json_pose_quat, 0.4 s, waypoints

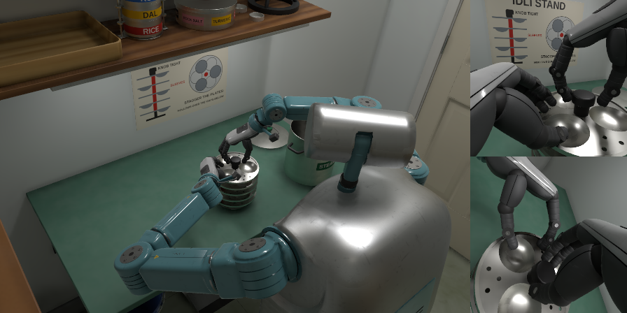R 554 -79 178, -1 -1 -100, 62 79 -1, 36, tips 15 22 124, 21 73 125, 4 74 125. L 547 -24 158, 17 -75 -64, -96 1 -27, 34, tips 15 -22 124, 21 -71 126, 4 -71 125. Base. Camera -269 620 1042, 60 -51 -62, -61 -79 6
{"right": {"position": [0.554, -0.079, 0.178], "rotation": [0.003, -0.325, -0.946, 0.006], "gripper": 0.036, "thumb": [0.015, 0.022, 0.124], "index": [0.021, 0.073, 0.125], "middle": [0.004, 0.074, 0.125]}, "left": {"position": [0.547, -0.024, 0.158], "rotation": [0.201, 0.597, -0.681, 0.373], "gripper": 0.034, "thumb": [0.015, -0.022, 0.124], "index": [0.021, -0.071, 0.126], "middle": [0.004, -0.071, 0.125]}, "base": [0.000, 0.000, 0.000]}

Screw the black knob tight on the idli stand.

{"right": {"rotation": [0.003, -0.205, -0.979, 0.001], "gripper": 0.023, "thumb": [0.016, 0.034, 0.122], "index": [0.021, 0.064, 0.124], "middle": [0.004, 0.068, 0.124]}, "left": {"position": [0.547, -0.023, 0.155], "rotation": [0.202, 0.599, -0.681, 0.370], "gripper": 0.033, "thumb": [0.015, -0.023, 0.124], "middle": [0.004, -0.070, 0.126]}}
